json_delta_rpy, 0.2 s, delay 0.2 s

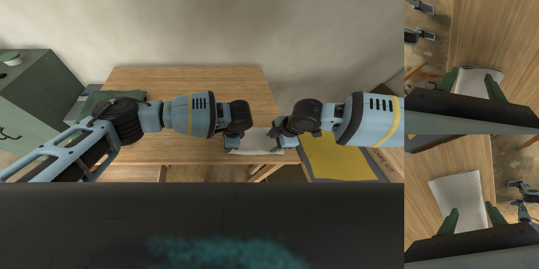R 435 -295 856, 14 0 -99, -99 -1 -14, 62. L 435 -103 853, 14 1 -99, 99 0 14, 62. Base. Head 0 57. Camera 155 -1 1354, 54 0 -84, 0 -100 0

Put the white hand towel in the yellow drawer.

{"base": {"forward": 0.0, "left": -15.1, "turn_left": 0.0}}
